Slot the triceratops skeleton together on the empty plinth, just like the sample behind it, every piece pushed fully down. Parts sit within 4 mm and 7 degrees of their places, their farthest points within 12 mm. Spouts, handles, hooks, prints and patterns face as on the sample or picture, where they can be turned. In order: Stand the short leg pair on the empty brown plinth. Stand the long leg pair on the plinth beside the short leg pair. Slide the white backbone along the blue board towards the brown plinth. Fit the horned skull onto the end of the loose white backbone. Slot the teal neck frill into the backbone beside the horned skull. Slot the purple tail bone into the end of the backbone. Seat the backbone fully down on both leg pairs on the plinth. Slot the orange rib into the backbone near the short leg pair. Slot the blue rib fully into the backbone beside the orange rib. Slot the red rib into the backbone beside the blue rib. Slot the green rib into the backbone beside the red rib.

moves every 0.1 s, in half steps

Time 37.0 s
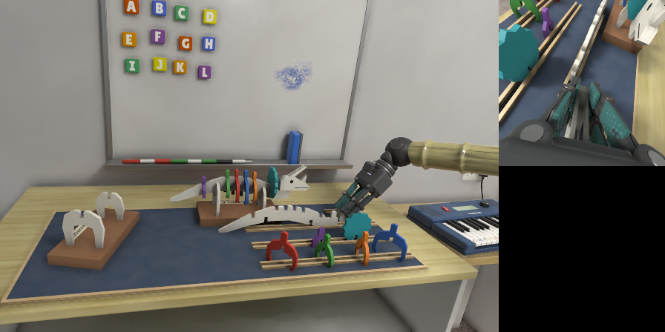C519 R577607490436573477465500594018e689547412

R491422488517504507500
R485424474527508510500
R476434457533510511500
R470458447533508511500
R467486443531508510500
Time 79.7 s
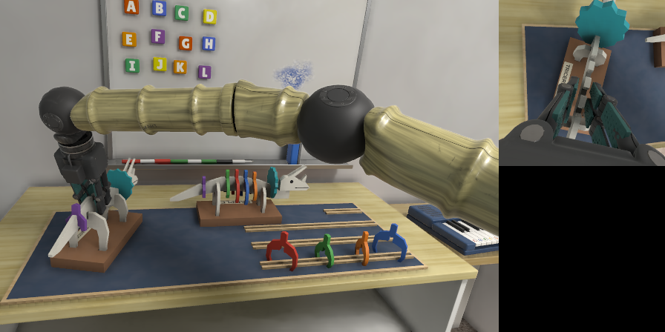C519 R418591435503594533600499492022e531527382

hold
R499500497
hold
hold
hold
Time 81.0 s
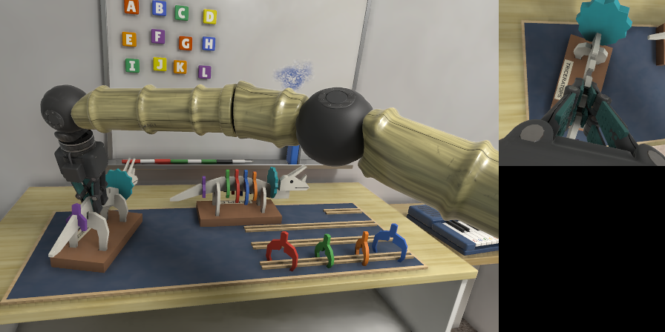C519 R418591435504595531600499492008e531528382

R503494499496498500500
R503492499496496500500
R503492499496496500500
hold
hold
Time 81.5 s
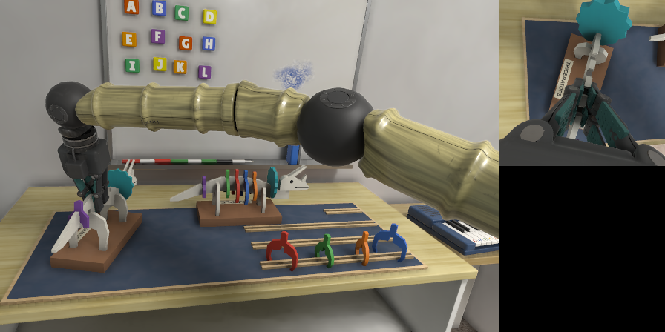C519 R419590435503596527600499494008e531528382

hold
R500500496502500501500
R500506496506500501500
R500510496509500500500
R499514497509500500500
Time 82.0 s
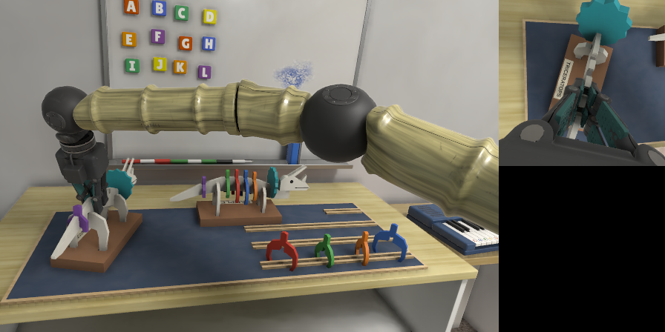C519 R419591434503594533600499494008e532527383

R499520497512500500500
R500524496512500500500
R502526496506500501500
R503526499499500502500
R502524496
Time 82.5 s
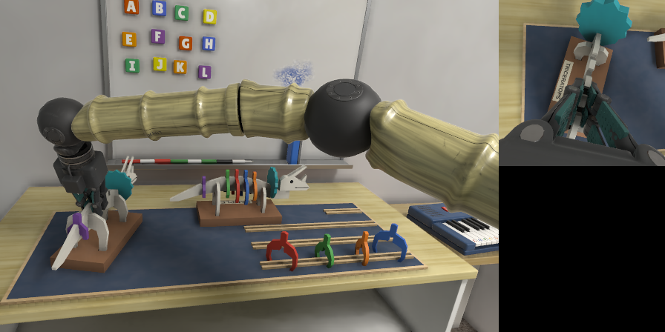C519 R419594433501592540600501494008e533525384

R499522497
R499512497
R499502497
R499500497497500501500
hold
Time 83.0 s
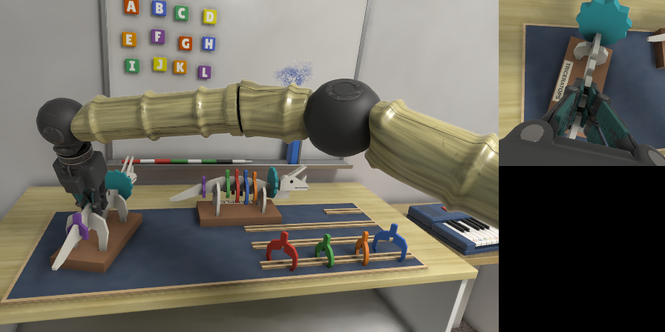C519 R419594433502592540600500494008e533525384

hold
R500500500500500500500
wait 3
R499500497500500500524
hold
R500498500
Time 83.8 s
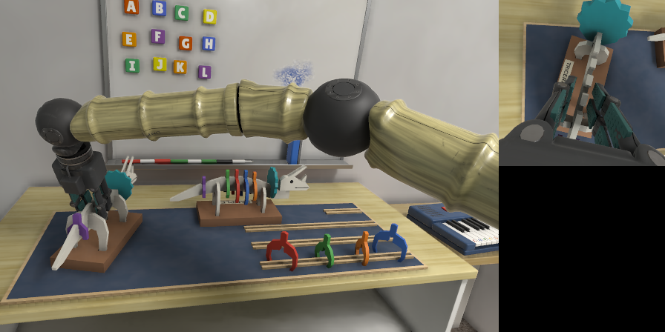C519 R418594433502592540600501494032e533525384

hold
hold
R500482496497500501500
R501458489
R506440485
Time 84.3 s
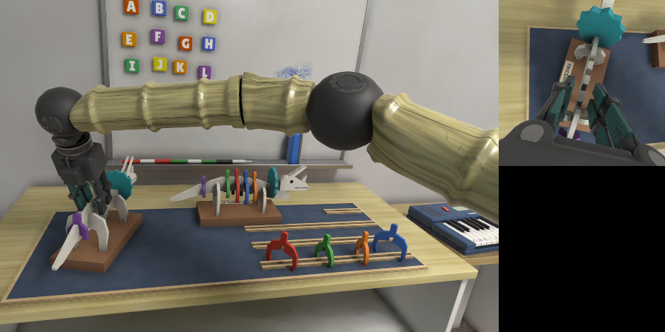C519 R419587432502592539600501494032e534523384

R513436484
R541444491
R577458496503498499500
R600470500503498499500
R609478500503498499500
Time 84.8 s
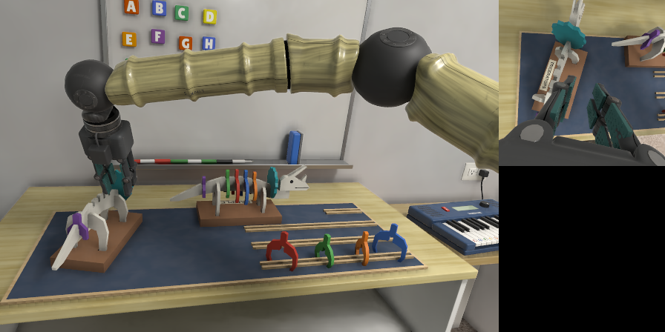C519 R437575429501591541600501495032e550506393

R609486500504498497500
R608488502504498497500
R610490503505498498500
R611492501
R610494503504498497500
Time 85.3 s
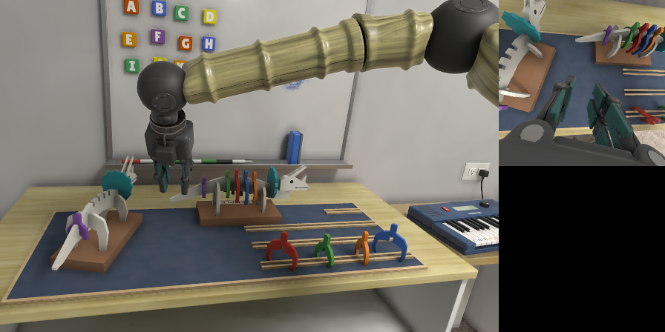C519 R466572429500589546600502498032e579492403

R612496504504498497500
R610496503505498498500
R612496504505498498500
R610498503504498497500
R610500503504498497500
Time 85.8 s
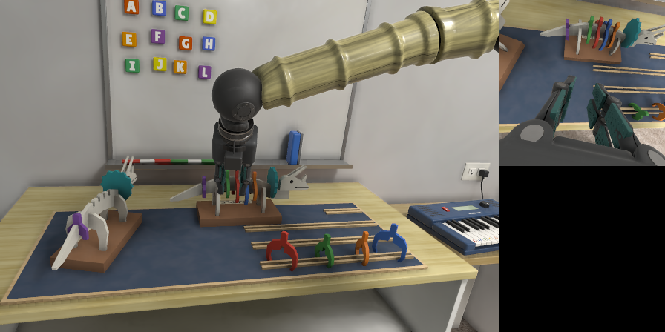C519 R496571430499586551600501501032e607484407

R612500504505498498500e607494508
R612498504504498500500
R611500506503498499500
R608502506504498497500
R609504505505498498500
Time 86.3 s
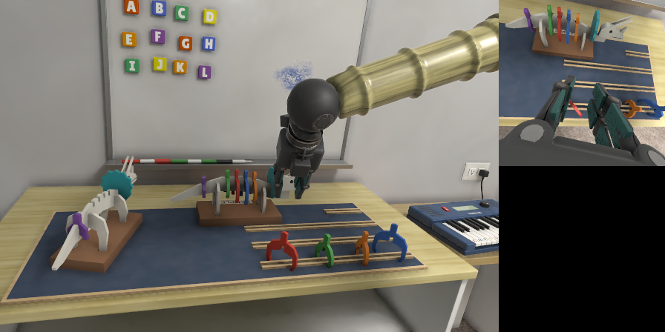C519 R527571431497583555600501504032e638483408

R611506506505498498500
R610506507505498498500
R608510506505498498500e614530487
R607514508505498498500e615540485
R608520511505500498500e615546481
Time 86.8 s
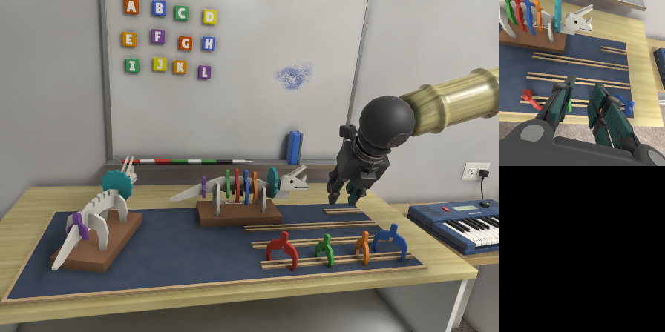C519 R554573433495580559600501506032e670490404

R600528513504500500500
R587536516503498499500
R564542517
R535542515501500498500
R511526508
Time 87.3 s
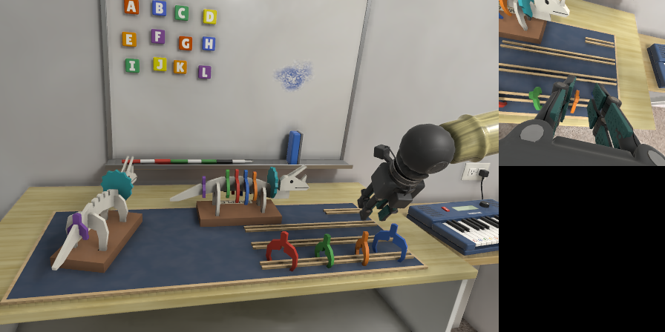C519 R575584437495579561600501507032e691503400

R502508501
hold
hold
R497500501
hold
